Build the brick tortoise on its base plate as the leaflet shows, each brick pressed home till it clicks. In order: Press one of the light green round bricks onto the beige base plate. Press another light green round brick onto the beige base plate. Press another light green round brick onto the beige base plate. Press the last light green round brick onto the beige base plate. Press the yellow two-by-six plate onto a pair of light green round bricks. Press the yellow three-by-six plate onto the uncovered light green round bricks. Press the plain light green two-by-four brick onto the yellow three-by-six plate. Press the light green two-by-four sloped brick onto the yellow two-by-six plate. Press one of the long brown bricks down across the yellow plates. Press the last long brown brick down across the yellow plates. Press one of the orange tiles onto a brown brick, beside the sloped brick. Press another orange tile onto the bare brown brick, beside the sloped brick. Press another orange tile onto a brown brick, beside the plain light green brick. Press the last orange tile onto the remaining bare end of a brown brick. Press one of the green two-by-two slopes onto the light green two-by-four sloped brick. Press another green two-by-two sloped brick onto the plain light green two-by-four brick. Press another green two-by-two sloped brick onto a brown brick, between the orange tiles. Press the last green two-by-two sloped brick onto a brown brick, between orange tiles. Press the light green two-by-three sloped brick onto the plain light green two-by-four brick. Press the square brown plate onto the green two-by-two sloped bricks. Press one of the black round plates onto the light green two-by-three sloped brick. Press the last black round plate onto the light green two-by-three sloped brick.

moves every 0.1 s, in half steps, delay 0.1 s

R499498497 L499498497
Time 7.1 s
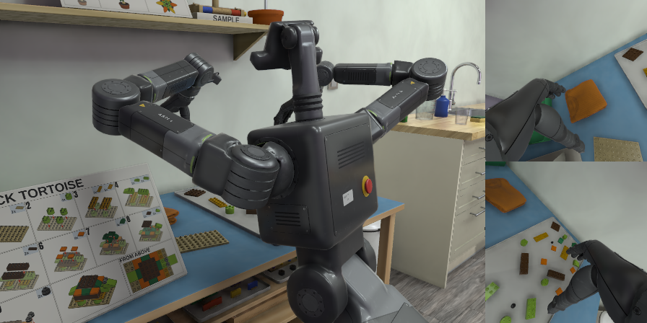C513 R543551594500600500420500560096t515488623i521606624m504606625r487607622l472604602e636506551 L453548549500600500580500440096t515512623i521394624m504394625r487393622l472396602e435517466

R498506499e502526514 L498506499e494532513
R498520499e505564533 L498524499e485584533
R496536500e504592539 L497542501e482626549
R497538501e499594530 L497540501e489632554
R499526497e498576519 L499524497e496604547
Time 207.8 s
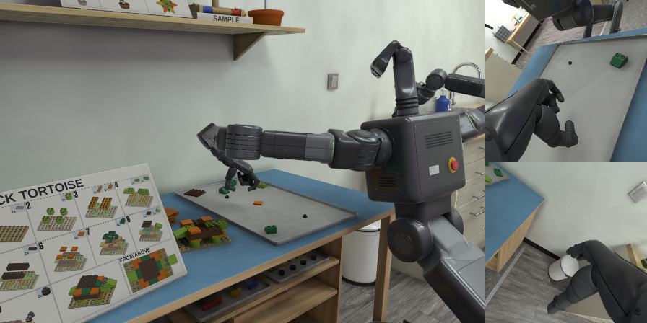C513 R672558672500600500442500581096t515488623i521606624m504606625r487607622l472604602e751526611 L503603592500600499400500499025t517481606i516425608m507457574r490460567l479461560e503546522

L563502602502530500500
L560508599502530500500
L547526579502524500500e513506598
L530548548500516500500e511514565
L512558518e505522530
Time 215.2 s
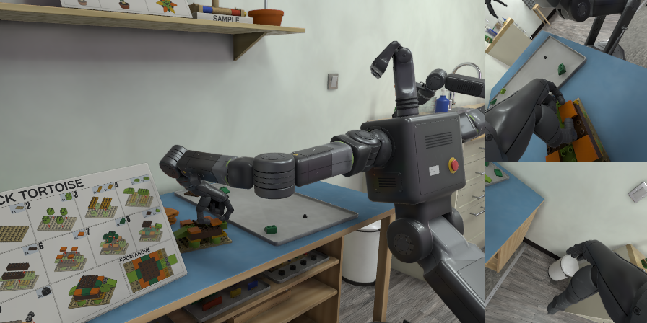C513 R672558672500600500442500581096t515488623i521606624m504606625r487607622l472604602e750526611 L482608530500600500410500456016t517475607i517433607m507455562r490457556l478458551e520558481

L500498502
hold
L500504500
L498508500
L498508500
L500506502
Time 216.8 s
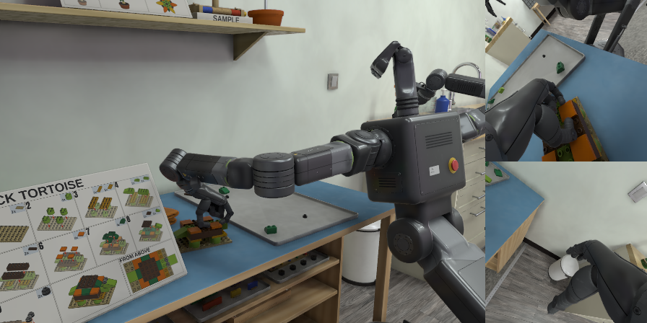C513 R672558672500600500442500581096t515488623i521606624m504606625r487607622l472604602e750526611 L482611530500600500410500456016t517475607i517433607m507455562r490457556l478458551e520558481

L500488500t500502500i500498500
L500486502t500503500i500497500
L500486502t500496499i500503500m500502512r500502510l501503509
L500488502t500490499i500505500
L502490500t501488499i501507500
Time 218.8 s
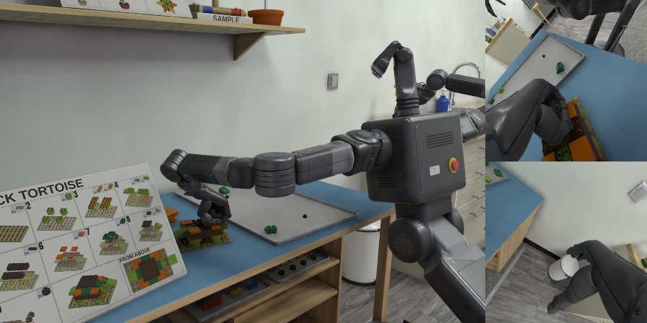C513 R672558672500600500442500581096t515488623i521606624m504606625r487607622l472604602e750526611 L482611530500600501410500456000t518460602i520448603m506456570r490459562l479460556e520558481

Lt500503503i499496504m500500497r500500497l500500498
Lt500504503i499495504r500499498l500500498
L498516499m500499500r500499499l500500499
L498520499t500505504m500500502r500499502l500500501
L498522499i499494505m500500503r500500503l500500503
L498520499498500500500m500500503
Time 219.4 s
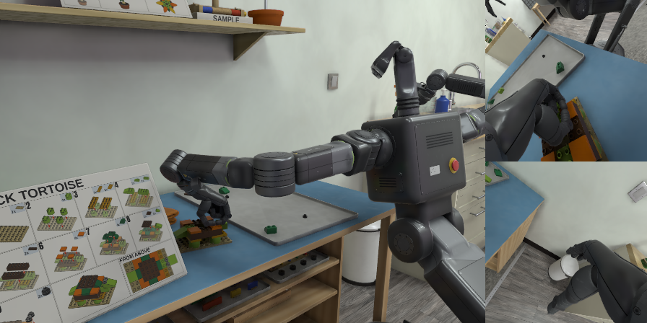C513 R672558672500600500442500581096t515488623i521606624m504606625r487607622l472604602e750526611 L482612530500600501410500456000t518460602i520447602m506456567r490459559l479460554e520558481

Lt500505504m500500503r500501502l500501502
Li498494505r500501502l501501502
Lm500500502
L497518497r500500502
L497506497l500500501
L498492499m500500501
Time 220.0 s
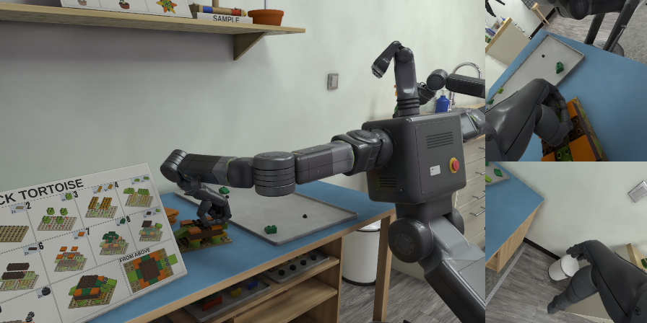C513 R672558672500600500442500581096t515488623i521606624m504606625r487607622l472604602e750526611 L482612530500600500410500456000t518460602i520447602m506456572r490460564l479461558e520557481

L500478498
L500462500
L502438500i500498501m500500502r500500502l500500501
L502424501
L500444502
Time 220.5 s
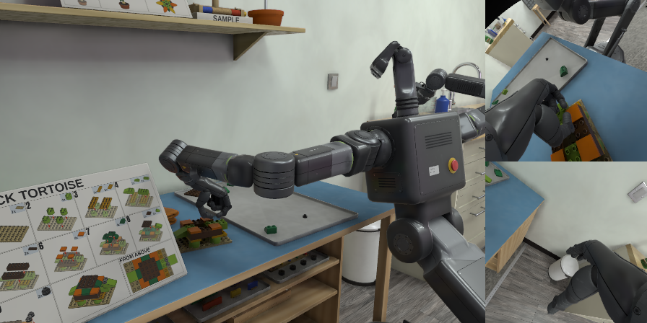C513 R672558672500600500442500581096t515488623i521606624m504606625r487607622l472604602e750526611 L482603530500600500410500456001t518465606i518441608m506456573r490460565l479461559e520558481

hold
L500496502
hold
hold
L500498502
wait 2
Lt500501501i499499502
Lt500508508i497490511
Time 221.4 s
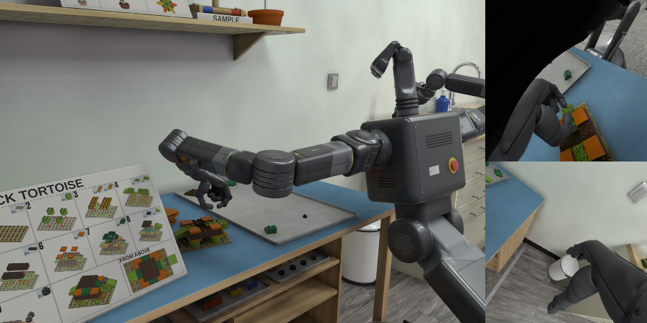C513 R672558672500600500442500581096t515488623i521606624m504606625r487607622l472604602e750526611 L482598530500600500410500456002t518465606i519440608m506456574r490460566l479461559e520557481

Lt500523517i496473517
Lt501535517i496462514
Lt500535510i499466505
Lt498526501i501482499
Lt497513498i502492498
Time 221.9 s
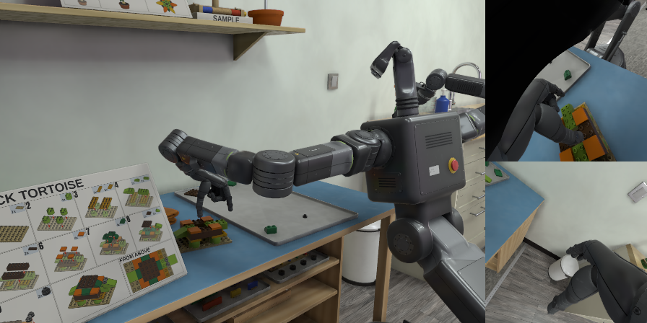C513 R672558672500600500442500581096t515488623i521606624m504606625r487607622l472604602e750526611 L482598530500600500410500456060t518503625i514399625m506456574r490460566l479461559e520557481

Lt498506498i501497499
hold
Lt499501500
L506498509t499490501i500505501
L518500523500502500500t500484502i500510502
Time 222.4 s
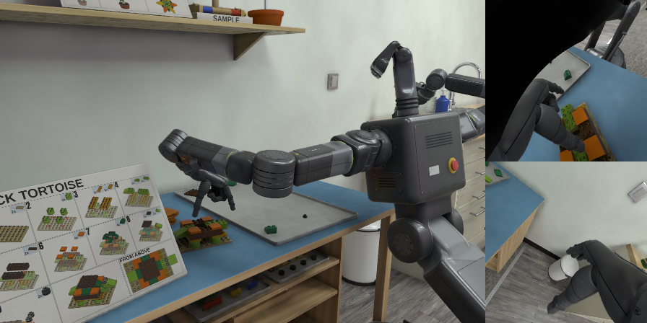C513 R672558672500600500442500581096t515488623i521606624m504606625r487607622l472604602e750526611 L482598530500600500410500456071t515512623i515395624m506456574r490460566l479461559e520557481

L532500542500506500500t500484501i500515501
L548502556500508500500t500488500i500514500
L567502564500510500500t500489500i500512500
L583504563500512500500t500488500i500512500
L597504555500514500500t500493500i500506500
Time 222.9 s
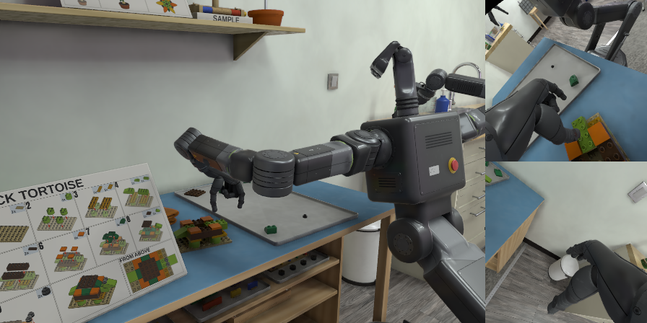C513 R672558672500600500442500581096t515488623i521606624m504606625r487607622l472604602e750526611 L493598541500600500408499462040t515490625i515414625m506456574r490460566l479461559e520557481

L605504543501514498500i500505500
L607506526501512498500t500498500i500504500
L605510510502510500500e522514472
L591522501502508500500i500503500e523516474
L563536498501506498500t501489499i501511499m500500498r500500498l500500499e518512481
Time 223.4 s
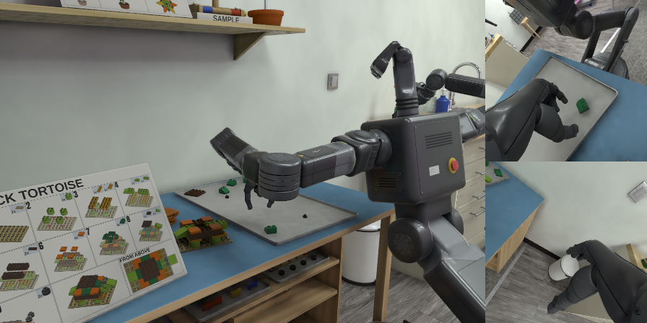C513 R672558672500600500442500581096t515488623i521606624m504606625r487607622l472604602e750526611 L518601549499600500404499472029t515484625i515423625m506456574r490460566l479461559e523558478

L534544498500504498500t500498500i500502500m499500500r499500500l501500500e510504489
L512542499t500501500i500498500e503500495
L502528500m500500501r500500501l500500501e501502498
L498514500i499497500
hold
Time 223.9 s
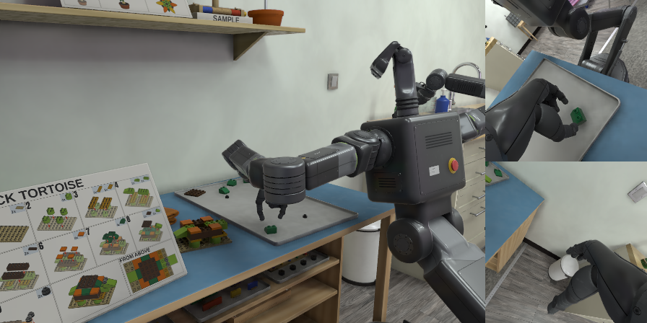C513 R672558672500600500442500581096t515488623i521606624m504606625r487607622l472604602e750526611 L524609548500600500403500474027t515482625i516424625m506456574r490460566l479461559e526559475

hold
hold
L500514500
L498530500
L498536500
L499530502t500496500i500503500
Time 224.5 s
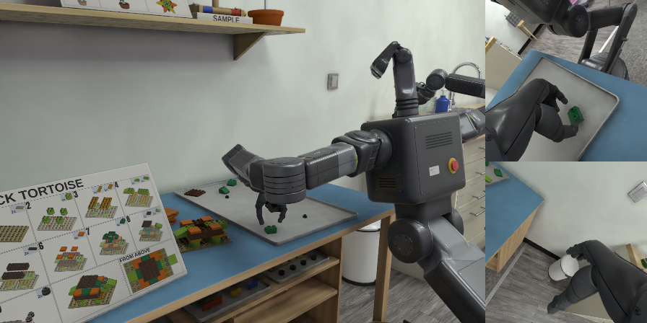C513 R672558672500600500442500581096t515488623i521606624m504606625r487607622l472604602e750526611 L524613548500600500403500474028t515483625i515424625m506456574r490460566l478461560e526559475

L500518502t500494500i500505500
L500510502
L500504500t500495500i500505500
Lt500496500i500505500
Lt500496500
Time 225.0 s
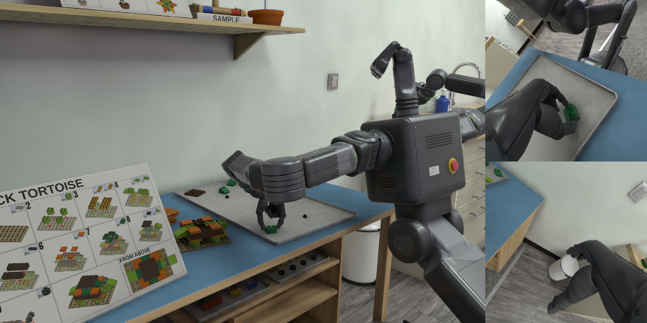C513 R672558672500600500442500581096t515488623i521606624m504606625r487607622l472604602e750526611 L524617548500600500403500474019t515476625i515429625m506456574r490460566l478461560e525559475

Lt500495500i500505500
L500496502t500494499i501506499
Lt501482495i503518495m500500498r500500497l501500498
L500492502t503470489i505529489m500500497
L498488500t503468487i505532487m500500497r500500497l501500497
L498474500t504467487i504533486m500500497r500500497l501500497
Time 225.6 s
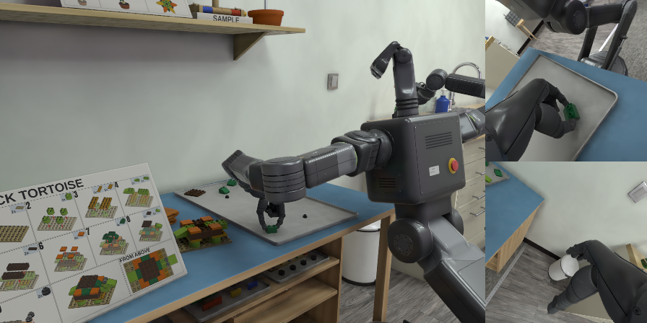C513 R672558672500600500442500581096t515488623i521606624m504606625r487607622l472604602e750526611 L524617548500600500403500474014t515473624i517432625m506456572r490460564l479461558e525559475

L500460502i502534485m500500497r500500497
L500436502500498500500t505468487m500500497r500500497l500500498
L498422500500496500500i506533486m500500497r500500497l500500498
L489432498500484500500
L480456494500470498500m500500497r500499497l500499498e513514485
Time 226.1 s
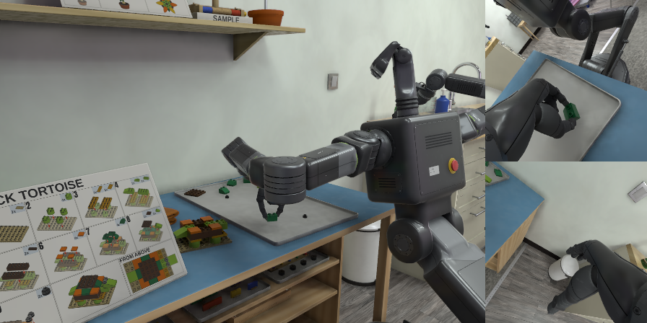C513 R672558672500600500442500581096t515488623i521606624m504606625r487607622l472604602e750526611 L524605548500600500404500473013t516472624i516432625m506456568r490460560l479461555e526559475

L471478492500460498500
L471488492500458500500m500500497l500499498
L471494492500460500500m500499498r499499498
L470496493500460500500
L469498491500460500500
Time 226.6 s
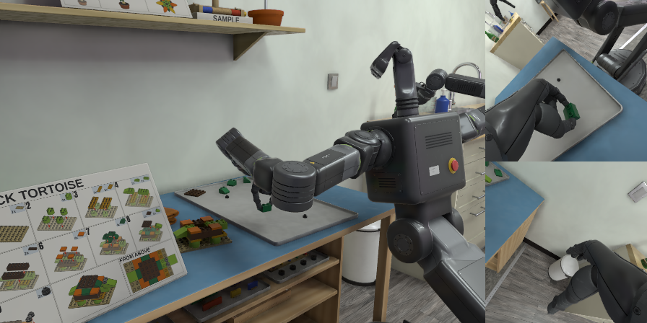C513 R672558672500600500442500581096t515488623i521606624m504606625r487607622l472604602e750526611 L518599546500600500416500445013t516472624i516432625m506456564r490459557l479460552e531562470

L469498491500458500500m500499499r500498499l500499499
L467498491500458500500e525512482
L467498491500460500500e520516487
L465500492498460500500
L465498492498460500500
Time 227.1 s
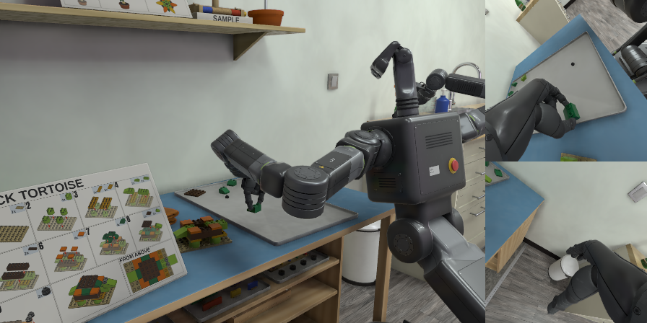C513 R672558672500600500442500581096t515488623i521606624m504606625r487607622l472604602e750526611 L510598544500600501440501420014t516472624i516432625m506454563r490457556l478459551e536564466

L463500490500458502500
L463498490500458502500
L460500489500460500500
L458498489500460500500
L456498488500460500500
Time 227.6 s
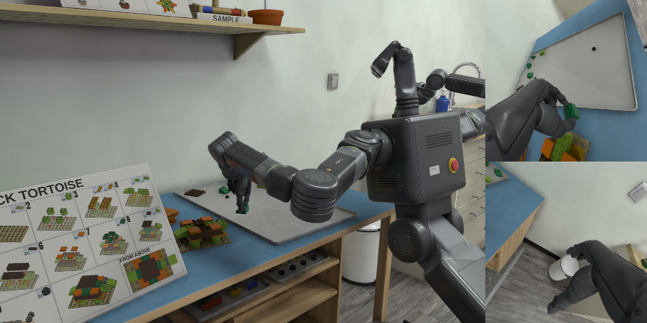C513 R672558672500600500442500581096t515488623i521606624m504606625r487607622l472604602e751526611 L501598541500600500471500404014t516472624i516432625m506454563r490457556l478459551e541565463

L454498488500458500500e511502493
L452500487500460500500e507504496
L449500485500460502500e504504499
L445500484499460502500
L439498484498458500500
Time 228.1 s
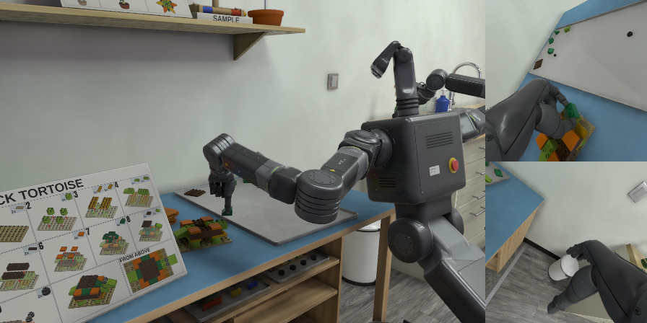C513 R672558672500600500442500581096t515488623i521606624m504606625r487607622l472604602e750526611 L490598537500600501505501400014t516472624i516432625m506454563r490457556l478459551e543565462

L430498482500460500500
L423500479500462500500
L423504477500468502500
L428508480499474502500
L447514486498484500500e480502513
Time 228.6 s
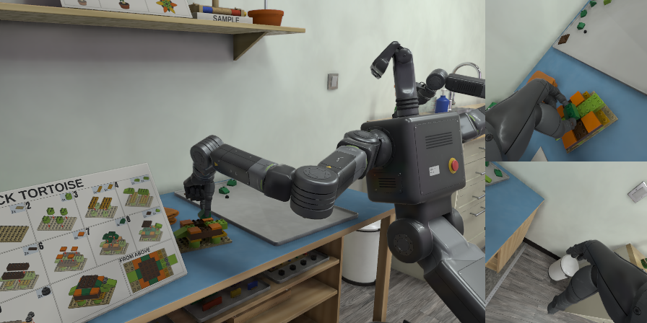C513 R672558672500600500442500581096t515488623i521606624m504606625r487607622l472604602e750526611 L473599532500600501537501407014t516472624i516432625m506454563r490457556l478459551e540562464

L465518492498490500500e488506509
L483514496e497504503
hold
hold
hold
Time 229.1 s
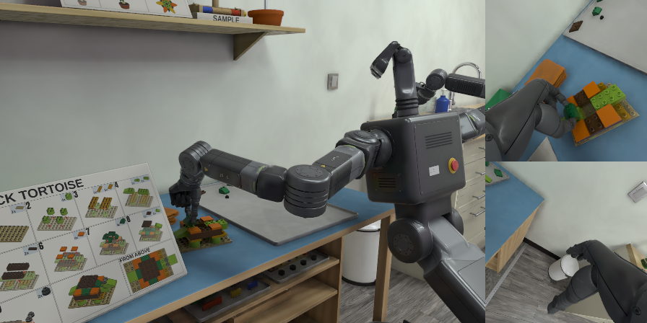C513 R672558672500600500442500581096t515488623i521606624m504606625r487607622l472604602e750526611 L464602530500600500545500411014t516472624i516432625m506454563r490457556l478459551e537562466

L502504501
L502510501500502500500
L500510502
L500506502
L500506502
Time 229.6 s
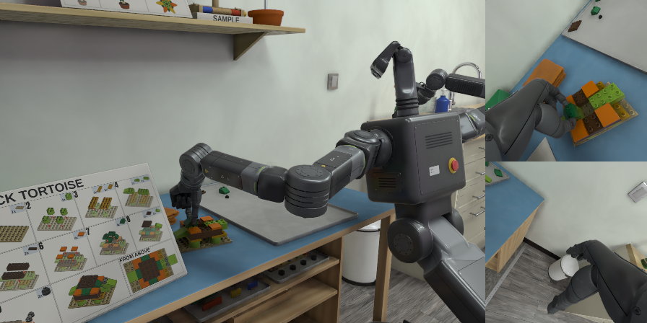C513 R672558672500600500442500581096t515488623i521606624m504606625r487607622l472604602e750526611 L465604530500600500544500410014t516472624i516432625m506454563r490457556l478459551e537563465

L500508502
hold
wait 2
L498502500
L496504501
L496508501
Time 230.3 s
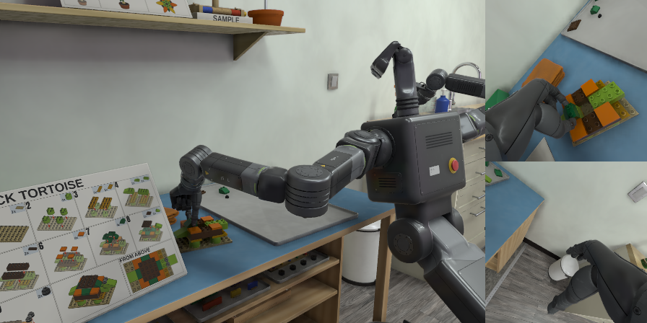C513 R672558672500600500442500581096t515488623i521606624m504606625r487607622l472604602e750526611 L465605530500600500544500410014t516472624i516432625m506454563r490457556l478459551e537563465

L499512502
L499516502
L498520500
L498522500
L498518500500500498500
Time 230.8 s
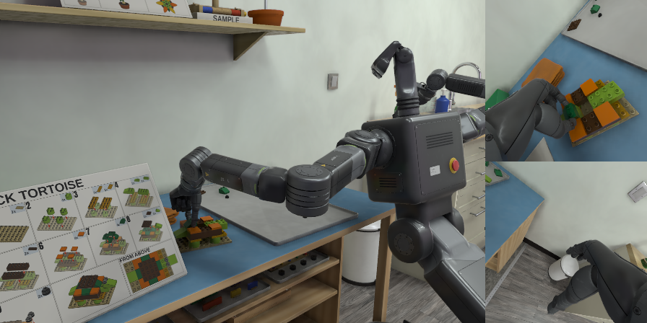C513 R672558672500600500442500581096t515488623i521606624m504606625r487607622l472604602e750526611 L464606530499600500544501410014t516472624i516433625m506454563r490457556l478459551e537563466

hold
hold
L500510500t502475491i503525491
L500502500t501491498i501509498
L498500500t500501500i501500500
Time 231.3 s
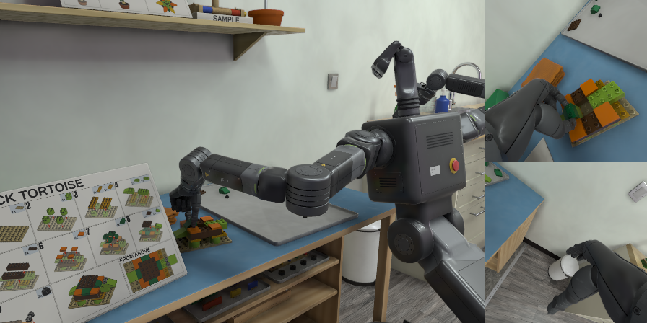C513 R672558672500600500442500581096t515488623i521606624m504606625r487607622l472604602e750526611 L465606530500600500544501410015t515473624i515433625m506454563r490457556l478459551e537562466

L498498500i501499500
L500494500t500501500i500498500
L500488500t500501500i500498500
L500472502t500506500i500495500m500501502r500501501l500501501
L500458508t500508500i500491500m500502506r500501502l501503503
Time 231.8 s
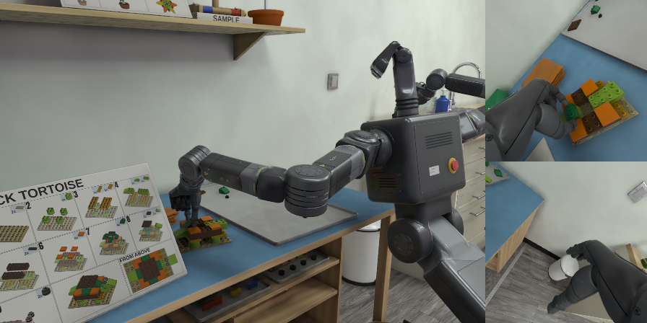C513 R672558672500600500442500581096t515488623i521606624m504606625r487607622l472604602e750526611 L464604529500600500544500410019t516476624i516429625m506454563r490457556l478459551e537562466

L498454535500508500500i500494500m500502507r500502506l500501504
L495462567500516500500t499503500i499498500m500501507r500501504l500501503
L494476598498524500500m500500506r500501507l500499504
L495490612498526500500r500501505l501501504
L499498619500528500500m500500503
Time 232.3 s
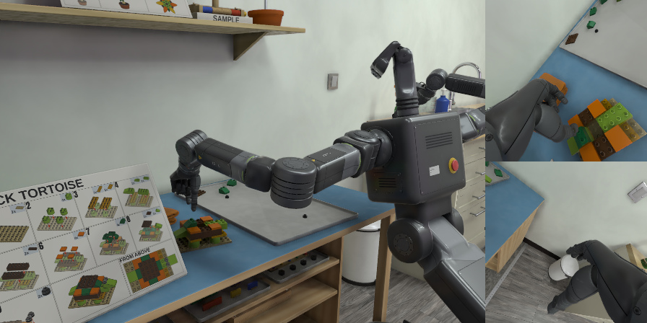C513 R672558672500600500442500581096t515488623i521606624m504606625r487607622l472604602e750526611 L463596543500600500533500406028t515483624i515424625m506457572r490459563l478460556e530559471

L502500621500528500500r500500502l501501502
L504498620500528500500r500500501l500500502
L508498619500530500500
L509498619502530500500
L511498619502530500500
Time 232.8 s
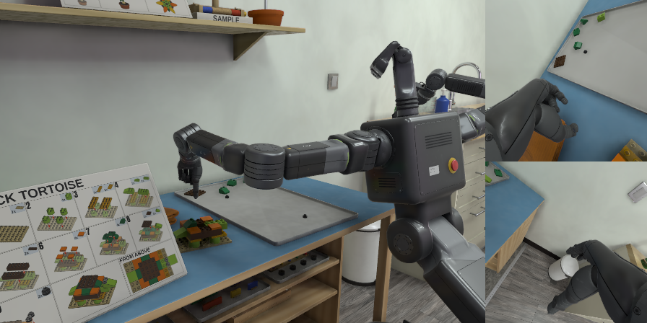C513 R672558672500600500442500581096t515488623i521606624m504606625r487607622l472604602e750526611 L464596572500600500510500400027t515483624i515424625m506457574r490460566l479461560e515554488

L515498618500528502500e457480590
L517498617500528502500e463478595
L521496616500528502500e470482598
L523498616500530500500e474488607
L527498615500530500500e481488611
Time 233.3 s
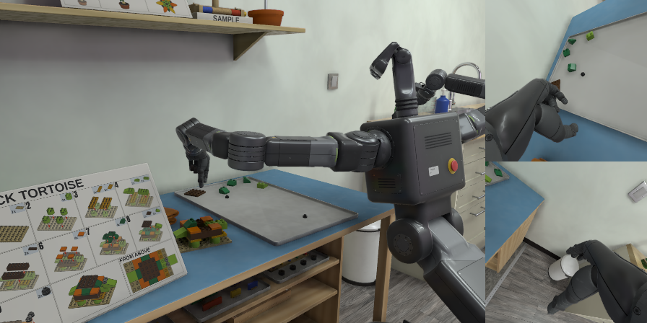C513 R672558672500600500442500581096t515488623i521606624m504606625r487607622l472604602e750527611 L468596601500600500485500401027t515483624i515424625m506457574r490460566l478461560e505550511

L529500614502528500500
L533498613502528500500
L535500613500528500500
L537498613500528502500
L538500610500528502500
